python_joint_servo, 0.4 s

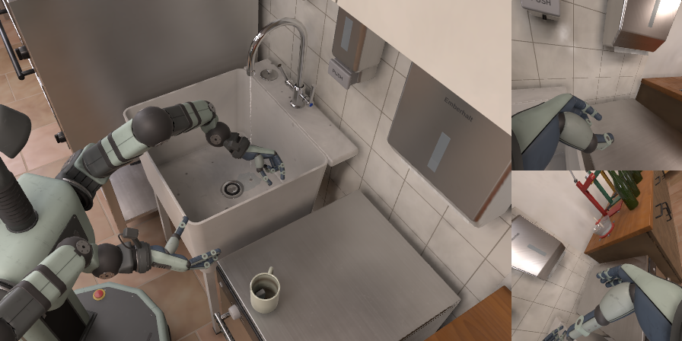R joints 146 22 74 132 51 34 104, 454 59 1077, 42 91 -1, 83 -39 -40, 81, tips 13 -10 103, 18 89 104, 3 90 105, -11 90 102. L joints 136 0 -59 110 -70 26 45, 558 367 946, 57 -59 -57, -73 -69 -1, 16, tips 12 -19 105, 13 -59 105, 5 -37 63, -8 -34 56. Torso joints 570. Camera 697 -438 1941, -15 63 -76, 97 25 1
right.servo_j([2.541, 0.390, 1.283, 2.306, 0.881, 0.600, 1.814])
right.gripper.move(0.081)
right.move_thumb(0.013, -0.010, 0.103)
right.move_index(0.018, 0.089, 0.104)
right.move_middle(0.003, 0.090, 0.105)
right.move_ring(-0.011, 0.090, 0.102)
left.servo_j([2.369, -0.002, -1.025, 1.914, -1.216, 0.455, 0.782])
left.gripper.move(0.016)
left.move_thumb(0.012, -0.019, 0.105)
left.move_index(0.013, -0.059, 0.105)
left.move_middle(0.005, -0.037, 0.063)
left.move_ring(-0.008, -0.034, 0.056)
torso.move(0.570)

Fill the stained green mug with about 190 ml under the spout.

left.servo_j([2.318, 0.031, -0.812, 1.820, -1.209, 0.378, 0.593])
left.move_ring(-0.008, -0.034, 0.055)
